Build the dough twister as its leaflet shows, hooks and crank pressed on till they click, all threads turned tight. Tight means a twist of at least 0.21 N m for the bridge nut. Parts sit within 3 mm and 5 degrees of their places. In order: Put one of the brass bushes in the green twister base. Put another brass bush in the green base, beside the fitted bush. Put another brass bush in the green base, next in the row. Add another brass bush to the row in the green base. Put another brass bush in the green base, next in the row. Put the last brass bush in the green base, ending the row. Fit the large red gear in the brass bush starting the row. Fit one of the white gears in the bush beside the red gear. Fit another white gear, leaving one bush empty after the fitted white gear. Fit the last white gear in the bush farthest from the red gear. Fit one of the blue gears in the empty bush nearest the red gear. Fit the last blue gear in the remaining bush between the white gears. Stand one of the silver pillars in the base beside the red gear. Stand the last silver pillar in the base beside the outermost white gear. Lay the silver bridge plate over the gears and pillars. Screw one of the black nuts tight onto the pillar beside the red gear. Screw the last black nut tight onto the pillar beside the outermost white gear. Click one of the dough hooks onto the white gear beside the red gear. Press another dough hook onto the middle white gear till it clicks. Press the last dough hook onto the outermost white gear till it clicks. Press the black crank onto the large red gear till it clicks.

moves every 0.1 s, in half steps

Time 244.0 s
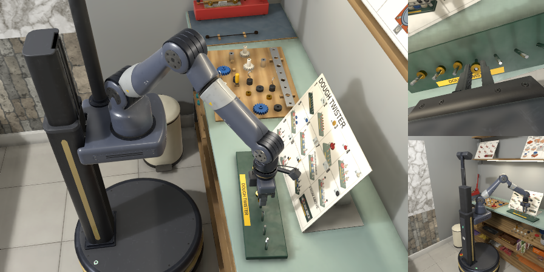C545 R544776455501600500504500400020e489667497

R499510503
R499508503
R498508501
R498510501
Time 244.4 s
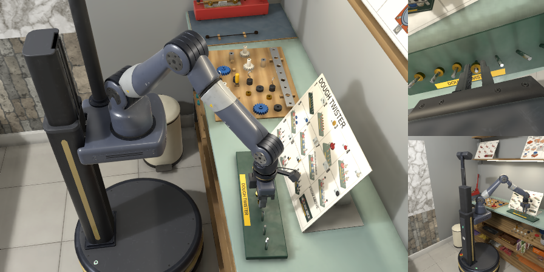C545 R543779455500600500504500400020e489668496

R498510501
R498510501
R498510501
R501510502
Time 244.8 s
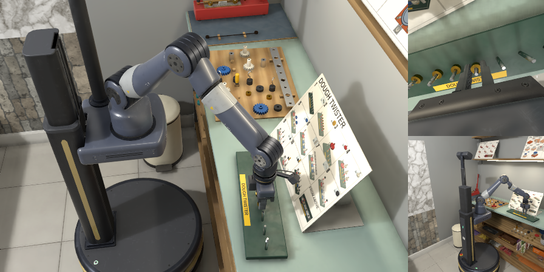C545 R543781455501600500504500400020e490669496

R501508502
R498508501
R498510501
R498510501
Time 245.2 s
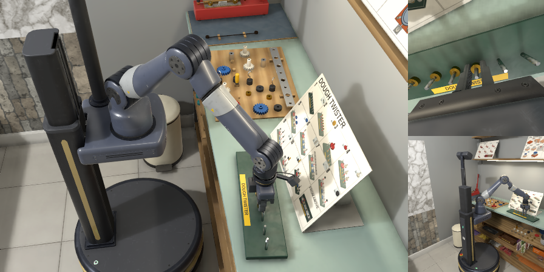C545 R544783455501600500504500400020e491670495

R498510501
R498506501
hold
hold
R498500501500500500512
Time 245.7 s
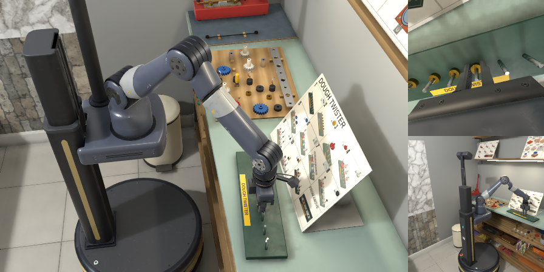C545 R544785455501600500504500400020e491671495

hold
hold
hold
R499496503
